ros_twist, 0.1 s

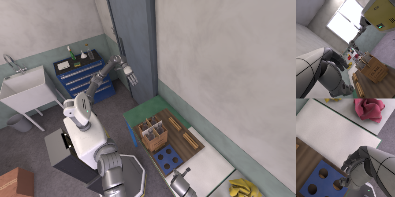R 363 -447 121, 26 74 -63, 9 -66 -74, 20, tips 16 33 134, 25 69 136, 6 69 135, -11 69 131. L 527 223 405, 12 -47 -87, 29 86 -43, 49, tips 13 -18 134, 25 -83 136, 6 -84 135, -12 -84 132. Base. Camera 126 -576 1135, 38 57 -73, 78 -62 -8

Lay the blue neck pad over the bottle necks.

right_twist: {linear: {x: 0.001, y: 0.017, z: -0.162}, angular: {x: 0.27, y: 0.53, z: 0.12}}
right_gripper: {position: 0.019}
right_thumb: {thumb_x: 0.000, thumb_y: 0.000, thumb_z: 0.000}
right_index: {index_x: 0.000, index_y: 0.000, index_z: 0.000}
right_middle: {middle_x: 0.000, middle_y: 0.000, middle_z: 0.000}
right_ring: {ring_x: 0.000, ring_y: 0.000, ring_z: 0.000}
left_twist: {linear: {x: 0.003, y: 0.011, z: 0.003}, angular: {x: 0.00, y: 0.00, z: 0.00}}
left_gripper: {position: 0.049}
left_thumb: {thumb_x: 0.000, thumb_y: 0.000, thumb_z: 0.000}
left_index: {index_x: 0.000, index_y: 0.000, index_z: 0.000}
left_middle: {middle_x: 0.000, middle_y: 0.000, middle_z: 0.000}
left_ring: {ring_x: 0.000, ring_y: 0.000, ring_z: 0.000}
cmd_vel: {linear: {x: 0.000, y: 0.000}, angular: {z: 0.00}}
